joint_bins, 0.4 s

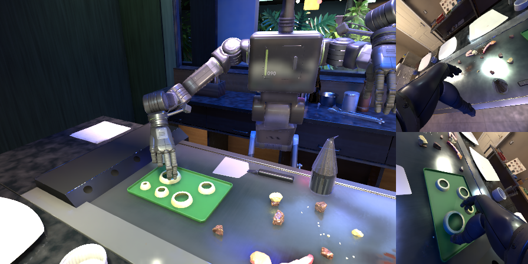R joints 44 42 -25 78 63 -70 -22, 576 -331 859, 0 0 -100, 85 53 0, 81, tips 15 -1 124, 24 95 126, 6 94 125, -10 40 66, -21 39 60. L joints 84 48 -54 110 63 -98 50, 504 222 1099, 0 0 -100, -100 0 0, 96, tips 15 12 123, 21 -106 124, 4 -106 125, -13 -107 122, -28 -104 102. Torso joints 288. Base. Camera 1230 -24 1296, -88 -28 -40, -29 96 -3

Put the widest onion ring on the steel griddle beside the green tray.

124 128 128 125 128 133 124 214 128 128 128 128 128 128 128 128 128 128 128 128 128 128 128 128 128 128 128 128 128 128 255 128 128 128 128 128 128 128 128 128 128 128 128 128 128 128 128 128 128 128
